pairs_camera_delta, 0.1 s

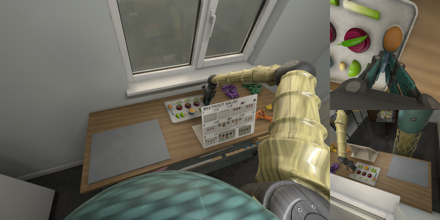R 367 -67 1115, 1 67 74, 96 -21 18, 14. Base. Head -15 48. Camera 820, 0 -67 -74

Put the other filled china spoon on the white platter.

position x=+0 y=+5 z=+6 rotation rx=+0.2 ry=+0.0 rz=+0.0 grip=-4 | base forward=+0 left=+0 turn_left=+0.0
